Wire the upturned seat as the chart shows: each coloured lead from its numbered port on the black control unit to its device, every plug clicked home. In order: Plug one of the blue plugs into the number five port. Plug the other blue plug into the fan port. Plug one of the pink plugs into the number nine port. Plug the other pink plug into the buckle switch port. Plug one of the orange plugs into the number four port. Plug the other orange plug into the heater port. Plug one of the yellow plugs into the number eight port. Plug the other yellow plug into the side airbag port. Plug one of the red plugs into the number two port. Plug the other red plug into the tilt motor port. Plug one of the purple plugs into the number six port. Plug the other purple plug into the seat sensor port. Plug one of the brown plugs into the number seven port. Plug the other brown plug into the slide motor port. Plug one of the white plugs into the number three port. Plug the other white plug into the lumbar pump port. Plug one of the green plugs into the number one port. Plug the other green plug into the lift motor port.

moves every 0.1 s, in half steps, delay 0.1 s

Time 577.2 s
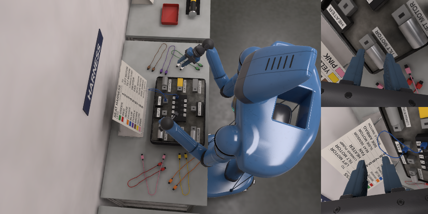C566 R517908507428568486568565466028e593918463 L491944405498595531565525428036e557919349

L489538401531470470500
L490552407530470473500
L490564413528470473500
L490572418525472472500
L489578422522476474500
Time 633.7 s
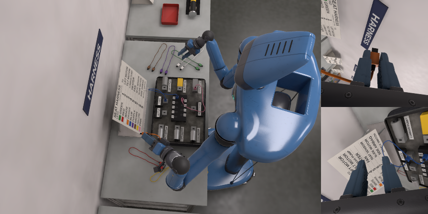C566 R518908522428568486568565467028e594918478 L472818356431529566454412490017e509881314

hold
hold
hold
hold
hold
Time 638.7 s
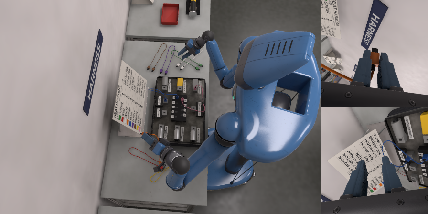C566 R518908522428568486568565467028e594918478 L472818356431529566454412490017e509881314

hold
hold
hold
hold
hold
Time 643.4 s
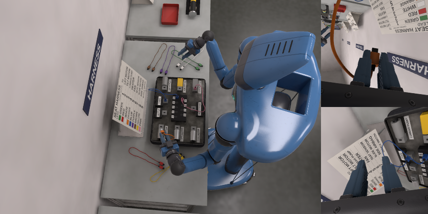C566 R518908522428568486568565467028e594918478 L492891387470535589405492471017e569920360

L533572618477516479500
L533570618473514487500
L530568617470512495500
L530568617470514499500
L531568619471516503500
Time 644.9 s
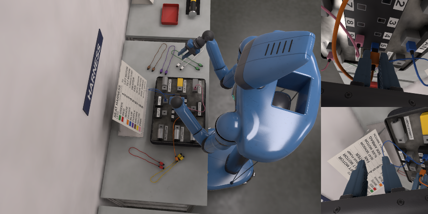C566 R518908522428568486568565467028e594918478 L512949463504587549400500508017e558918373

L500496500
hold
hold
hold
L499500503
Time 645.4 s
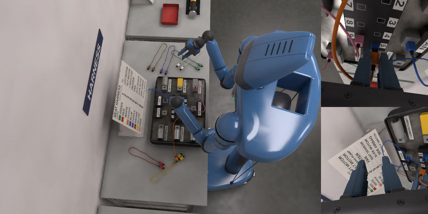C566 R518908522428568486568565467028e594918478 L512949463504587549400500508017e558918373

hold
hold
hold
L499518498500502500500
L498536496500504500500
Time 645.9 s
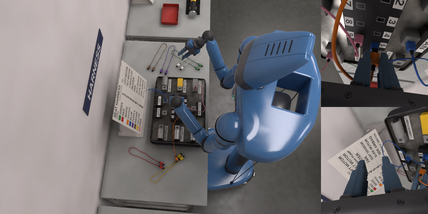C566 R518908522428568486568565467028e594918478 L512951463504587549400500508017e558918373

L498538496
L499534498
L500524500
L500514500
L500506500
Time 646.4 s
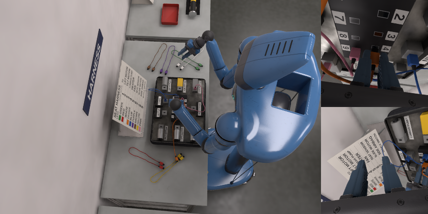C566 R518908522428568486568565467028e594918478 L512959463505587549400500509017e559919372

hold
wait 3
L501500497
hold
hold
hold
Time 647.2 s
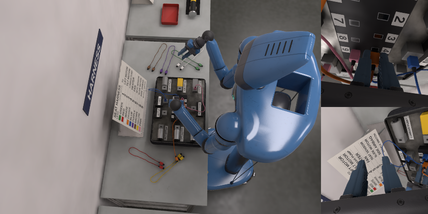C566 R518908522428568486568565467028e594918478 L512959462505587549400500509017e559919372

hold
L499500503
L499504503
L500508500
L502512499
L502518499
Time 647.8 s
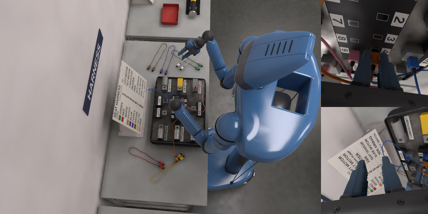C566 R518908522428568486568565467028e594918478 L512960463505587550400500510017e559919372

L500528500
L500530500
L500528500
hold
hold
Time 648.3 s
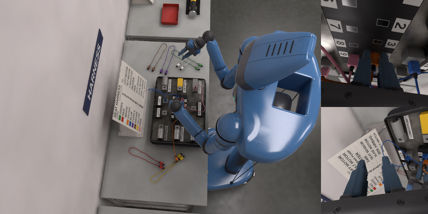C566 R519908522428568486568565467028e594918478 L512962463504586551400499509017e559919371

hold
L500512500
L500502500496500500510
L500500500497500499507
hold
hold
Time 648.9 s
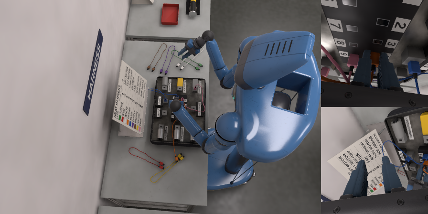C566 R518908522428568486569565467028e594918478 L512962463505587550400500509024e559919372

L501494497
L500468485
L497436471501500502500
L495410457502500504500
L496400441500502506540
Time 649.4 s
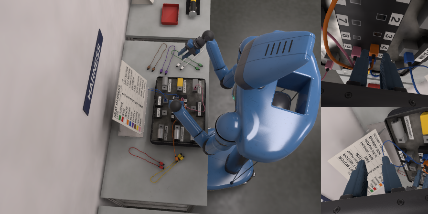C566 R518908522428568486568565467028e594918478 L511950457503586550400498509024e560919369

L498420415488510518540
L500448392473516530540
L500484377463518537540
L501514368454520540540
L503526363446520541528
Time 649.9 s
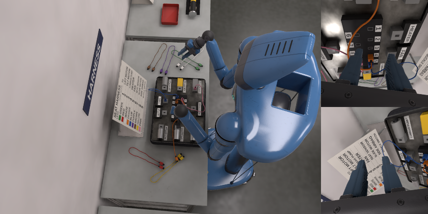C566 R518908522428568486568565467028e594918478 L511939427483595528407476527057e569920359

L502528361439516540500
L501530359433512531500
L500534362432508523500
L501550374433504516500
L500568394440502507500
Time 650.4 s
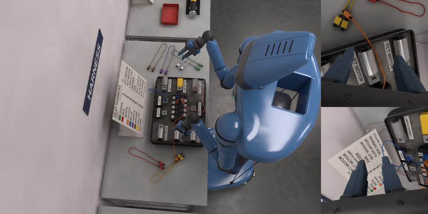C566 R518908522428568486568565467028e594918478 L511949390459588474418477552070e581917343

L501570433452502489500
L502560467467502477500
L500534489482502483500
L501512497
hold
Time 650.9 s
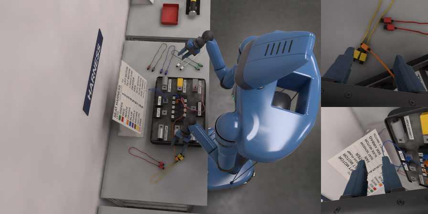C566 R518908522428568486569565467028e594918478 L511961380468582453418500557070e580918345

hold
L500504494509482507463
L497510488519460514500
L496512484523444514500
L495514483524432512500
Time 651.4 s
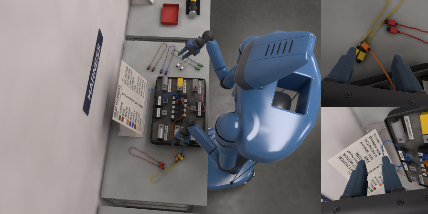C566 R518908522428568486568565467028e594918478 L511963378473585455406488532049e581918346

L496514484523426510500
L499514487523424510500
L499518487521424509500
L498520490518426508500
L500524494512442502500
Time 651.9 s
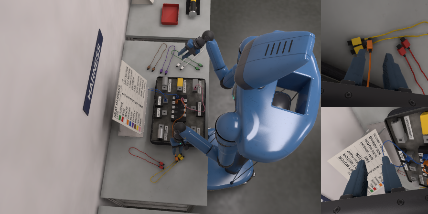C566 R518908522428568486568565467028e594918478 L510968374496593462411480459033e579919353

L500526496505462496500
L500516500501482497500
hold
L500500500500500500500
hold
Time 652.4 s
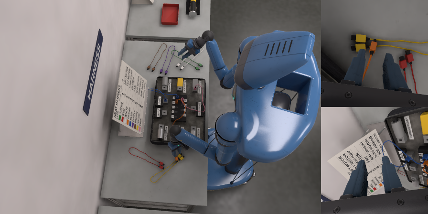C566 R518908522428568486568565467028e594918478 L510972374504593464420482443033e577919355

L500502500503502501495
L500522494514508507500
L498542490525516514500
L499550487529520518500
L499548487527520519500
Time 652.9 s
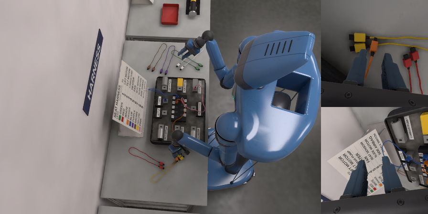C566 R518908522428568486569565467028e594918478 L510980372493598479416484449028e587918352

L500540489518512512500
L501530491507504506500
L500522496
L500516500
hold
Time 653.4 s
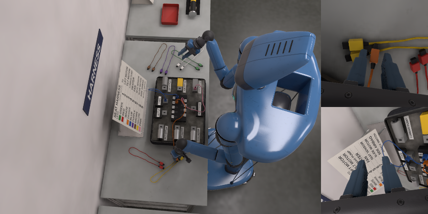C566 R518908522428568486568565467028e594918478 L510988371487598488414483452028e592916352

hold
hold
hold
L501496497494496502500
L503494497488492503472
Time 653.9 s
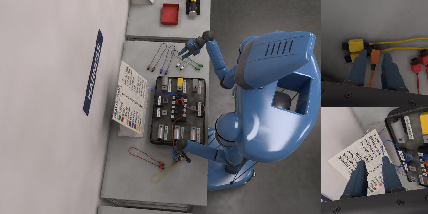C566 R518908522428568486568565467028e594918478 L510988370486598486415481452028e592916351

L502496499490494502500
hold
hold
hold
hold
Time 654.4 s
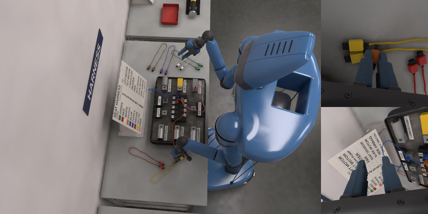C566 R518908522428568486568565467028e594918478 L510987370486597481416478450013e591917350

L500494500
L500472500
L500446504501498502500
L497420519501492508500
L491400532500484515500
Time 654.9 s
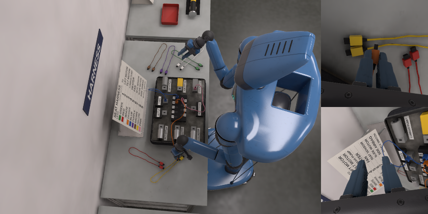C566 R518908522428568486568565467028e594918478 L510976372483597481418476448013e592916349

L488396544502480521500
L483398554505476524500
L482400561509474527500
L480406568511474528500
L477420583516472530500
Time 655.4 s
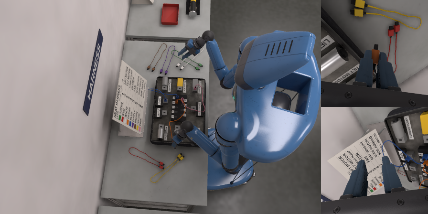C566 R518908522428568486568565467028e594918478 L506948387465592481439463430013e583918347

L474436597519472531500
L473456608524472531500
L470472613529474529500
L469478616533476528500
L470478618534478525500
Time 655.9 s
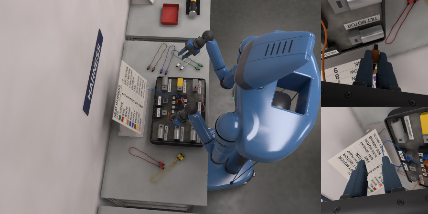C566 R518908522428568486568565467028e594918478 L498936417444582490472469409013e568920360

L470482618535480523500
L470490613536482520500
L475524594535486516500
L481560570529488514500
L489570537521492509500
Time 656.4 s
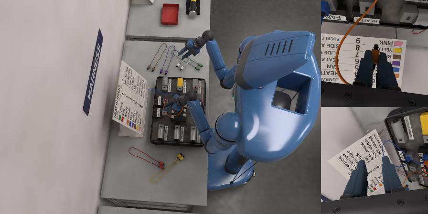C566 R518908522428568486568565467028e594918478 L491940444431572502492495400013e563919372

L497560510510498504500
L501536497
L501514497
L500502500502500499500
hold
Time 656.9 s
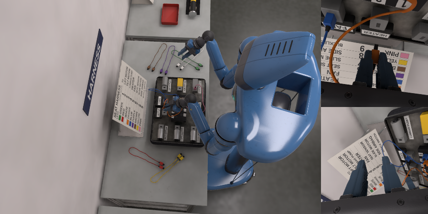C566 R518908522428568486568565467028e594918478 L491948445429571505493500400013e564919370

L500504500
L501522502500502500500
L503540501501506502500
L502542499
L502536499
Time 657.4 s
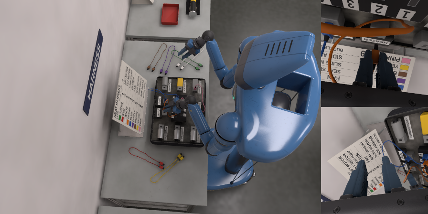C566 R518908522428568486568565467028e594918478 L491954446429570507490501400013e564919369

L502526499
L500516500
L500510500
L500510500
L501510502
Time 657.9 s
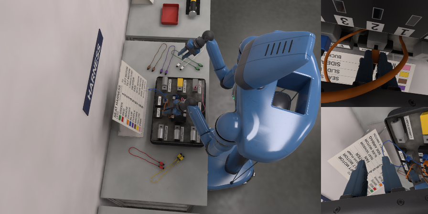C566 R518908522428568486568565467028e594918478 L491960446429570507490501400013e565919368

L501512502
hold
hold
L500506500
hold
hold
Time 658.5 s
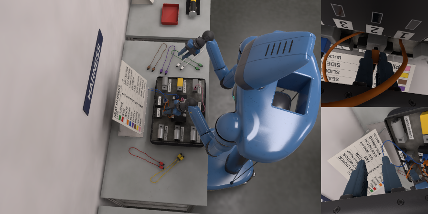C566 R518908522428568486568565467028e594918478 L491961446428569507490501400013e565919368

L501510502
L501514502
L501522502
L501528502
L500524500
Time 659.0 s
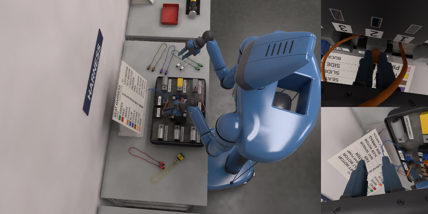C566 R519908522428568486568565467028e594918478 L491962446428569507491501400013e565919368

hold
hold
hold
L500512500
L500504500500500496510
L500502500500500496507
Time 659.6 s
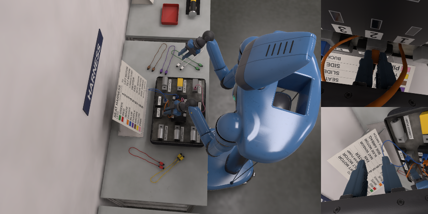C566 R519908522428568486568565467028e594918478 L491962446428569507491501400013e565920368

hold
L501502502
hold
hold
L500494500
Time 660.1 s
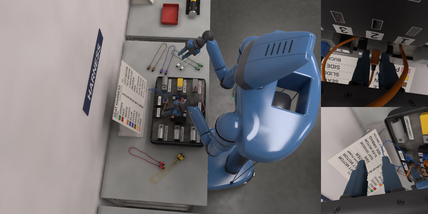C566 R518908522428568486568565467028e594918478 L491962446429570507491501400020e565920368

L510470498
L520440496501500502500
L530414494
L537402485502498499497
L538418455501486491500
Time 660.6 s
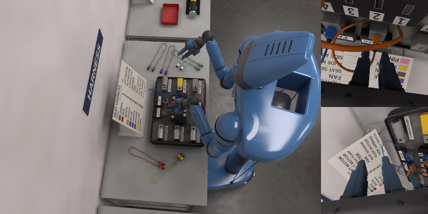C566 R518908522428568486568565467028e594918478 L496947445429570508490502400020e566920366

L535444421500474483500
L525482397501466476500
L515512384503462471500
L513526378507462469500
L514528380512464467500
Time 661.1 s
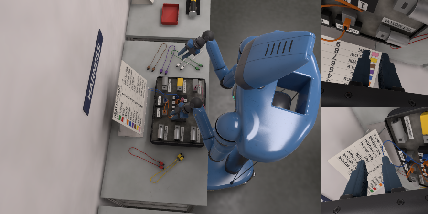C566 R518908522428568486568565467028e594918478 L503939420444583493518504402019e571920356

L515528382515466462500
L514532386514470460500
L514542395517472463500
L512550402518476465500
L512560407521480466500
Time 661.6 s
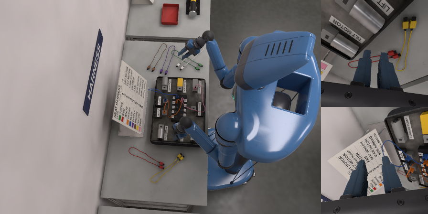C566 R518908522428568486568565467028e594918478 L507949389479598496547507412017e584918351

L510570412521480468500
L509576416520482470500
L510578423519486473500
L507572443515490472500
L504562466508494473500
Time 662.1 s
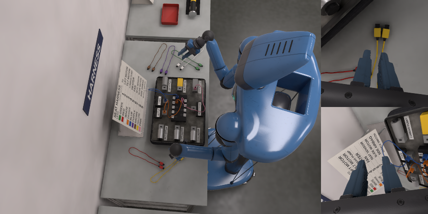C566 R518908522428568486568565467028e594918478 L510969367508598516563508422017e584919361

L500536485503496481500
L500512496
hold
hold
hold
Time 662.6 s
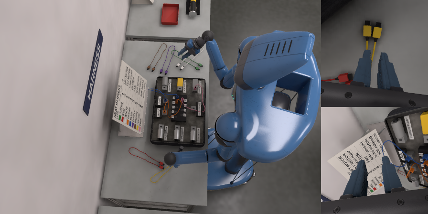C566 R518908522428568486569565467028e594918478 L510975364518597519565503424017e580919361

hold
L503524501497500499497
L507546506
L509554507497500497500
L509550507
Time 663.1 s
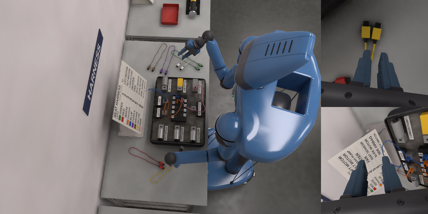C566 R518908522428568486569565467028e594918478 L512982365519597517565501424017e580919361

L507540506
L504532505500500500500
L501522502
L500514500500500500486
hold
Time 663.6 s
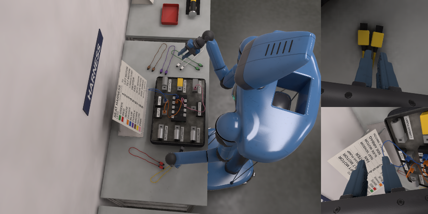C566 R518908522428568486568565467028e594918478 L513991366520597516565500424007e579919361

L500502500
hold
L503498497
L512486487
L519480477
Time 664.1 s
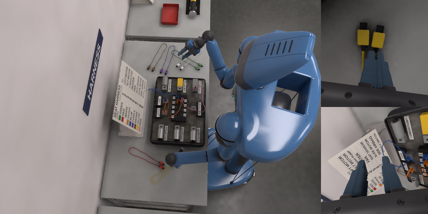C566 R518908522428568486568565467028e594918478 L513991365520597516565500424003e581919361

L523496476
L521518478500500500524
L510516487
hold
L500500500
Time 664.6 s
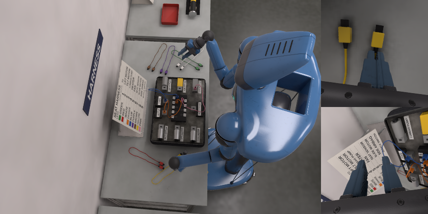C566 R518908522428568486568565467028e594918478 L518992360519597517565500424018e583919362

L500500500
hold
L497496499
L482474499496500502500
L472448500491500506509
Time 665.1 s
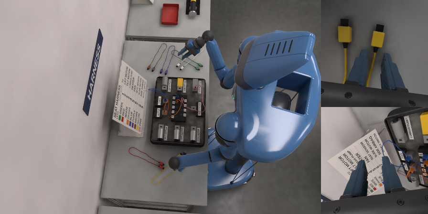C566 R518908522428568486568565467028e594918478 L517991360519597516565500424027e583919362

L493436514483502518500
L526436526476502527500
L549450525482500525500
L554468517490500517500
L533486508
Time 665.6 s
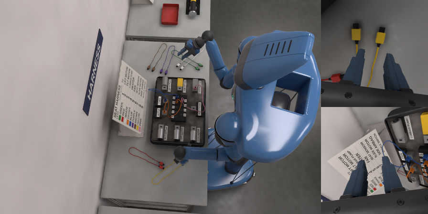C566 R518908522428568486568565467028e594918478 L521976365502600501565499424036e601914357

hold
L497502499
hold
hold
hold
